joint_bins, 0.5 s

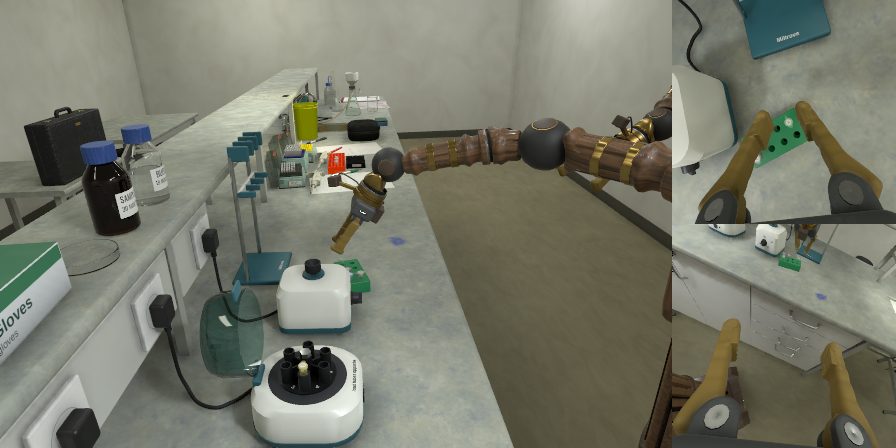R joints 133 47 43 146 11 24 96, 375 -50 189, 46 74 -49, 85 -52 2, 100. L joints 96 -14 -70 51 -113 47 13, 699 406 85, 38 37 -85, 69 -72 0, 30. Torso joints 430. Camera 2 1026 533, 69 -61 -40, -68 -74 -5

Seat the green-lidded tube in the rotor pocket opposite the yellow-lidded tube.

128 128 128 128 128 128 128 255 124 127 130 130 130 123 128 68 128
